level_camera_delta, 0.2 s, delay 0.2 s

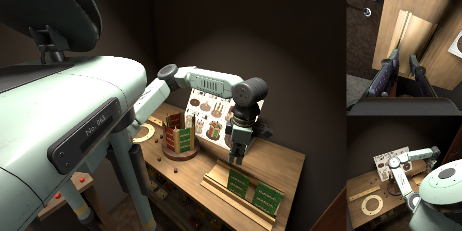R 194 429 403, -1 100 1, 38 0 92, 22. Base. Camera 631, -3 52 85, 100 7 0

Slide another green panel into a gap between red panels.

R566503420499531499500 B500500500
